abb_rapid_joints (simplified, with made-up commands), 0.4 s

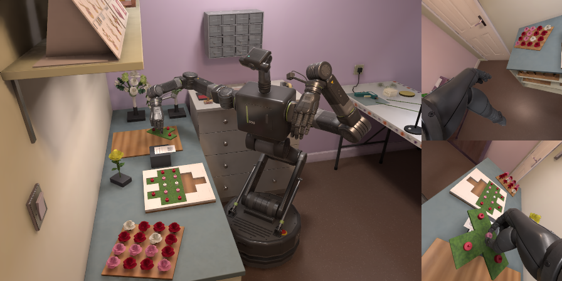R joints 81 107 -67 107 123 -66 -46, 356 -477 164, 0 0 -100, 74 67 0, 4, tips 15 33 124, 16 59 125, 6 45 63, -10 43 56, -22 42 51. L joints 116 57 -47 99 82 -116 36, 453 329 421, 0 0 -100, -100 0 0, 96, tips 15 12 123, 21 -106 124, 4 -106 125, -13 -107 122, -28 -104 102. Torso joints 177. Base. Camera 1548 667 973, -73 -50 -48, -55 83 -3
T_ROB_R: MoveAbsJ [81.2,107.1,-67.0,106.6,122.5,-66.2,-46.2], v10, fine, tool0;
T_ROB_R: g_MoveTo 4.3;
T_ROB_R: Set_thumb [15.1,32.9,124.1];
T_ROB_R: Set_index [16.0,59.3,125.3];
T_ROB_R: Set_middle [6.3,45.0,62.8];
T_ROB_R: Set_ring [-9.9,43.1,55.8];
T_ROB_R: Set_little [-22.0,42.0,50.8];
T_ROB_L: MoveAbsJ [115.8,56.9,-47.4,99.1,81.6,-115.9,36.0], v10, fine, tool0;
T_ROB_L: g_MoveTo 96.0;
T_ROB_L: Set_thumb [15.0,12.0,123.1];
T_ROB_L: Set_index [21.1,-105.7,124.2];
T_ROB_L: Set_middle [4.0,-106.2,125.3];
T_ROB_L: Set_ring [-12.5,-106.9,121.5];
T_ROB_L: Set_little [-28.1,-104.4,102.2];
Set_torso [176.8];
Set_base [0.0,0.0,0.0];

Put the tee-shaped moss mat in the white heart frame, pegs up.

T_ROB_R: MoveAbsJ [76.9,95.2,-58.5,116.2,101.5,-60.3,-8.9], v300, fine, tool0;
T_ROB_R: g_MoveTo 0.0;
T_ROB_R: Set_thumb [16.0,43.9,120.8];
T_ROB_R: Set_index [17.5,48.5,121.5];
T_ROB_R: Set_middle [6.2,44.5,63.0];
T_ROB_R: Set_ring [-10.1,42.5,56.0];
T_ROB_R: Set_little [-21.6,42.1,50.7];
